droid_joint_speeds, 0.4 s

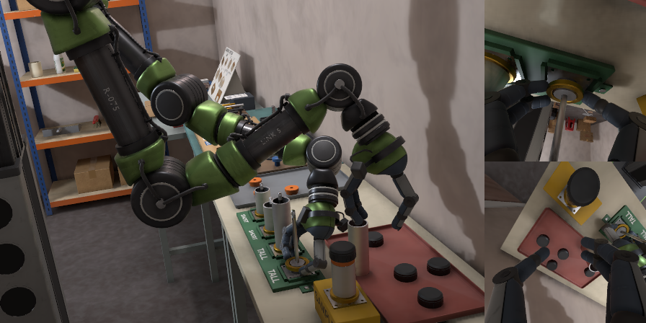R joints 13 8 112 -23 -89 -147, 516 -365 1020, -2 2 -100, -62 79 3, 47, tips 0 -33 145, 12 32 146, -12 32 147. L joints -40 37 38 44 -73 130, 419 -198 861, -47 9 -88, 1 -99 -11, 41, tips 0 30 129, 12 -30 130, -12 -27 130. Torso joints 729. Base. Camera 68 -1099 1439, 27 91 -33, 94 -31 -10

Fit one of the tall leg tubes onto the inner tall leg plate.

[0.00, 0.00, 0.00, 0.00, 0.00, 0.00, 0.61, 0.000, -0.003, 0.002, 0.000, 0.000, 0.000, 0.000, 0.000, 0.000, 0.00, 0.00, 0.00, 0.00, 0.00, 0.00, 0.65, 0.000, 0.032, 0.008, 0.000, -0.033, 0.011, 0.000, -0.027, 0.007, 0.000, 0.000, 0.000, 0.000]
